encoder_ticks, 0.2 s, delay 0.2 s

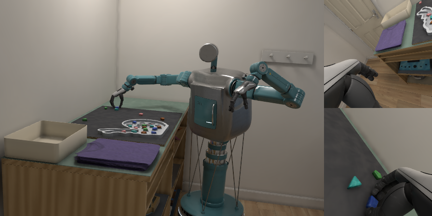R joints 134 106 -122 96 66 -57 26, 419 -641 883, 0 0 -100, 87 -49 0, 28, tips 16 26 125, 24 68 126, 7 69 125. L joints 114 104 -66 126 94 -87 23, 369 441 1080, 0 0 -100, -100 0 0, 96, tips 15 12 123, 21 -106 124, 4 -106 125. Torso joints 227. Base. Camera 1696 1480 1406, -61 -76 -21, -79 62 5
3572,3254,661,3139,2801,1405,2344,28,16,26,125,24,68,126,7,69,125,3346,3229,1292,3483,3123,1063,2314,96,15,12,123,21,-106,124,4,-106,125,227,0,0,2048

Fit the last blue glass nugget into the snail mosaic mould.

3569,3254,655,3137,2799,1416,2347,7,16,33,123,23,62,125,7,65,124,3346,3229,1292,3483,3123,1063,2314,96,15,12,123,21,-106,124,4,-106,125,227,0,0,2048
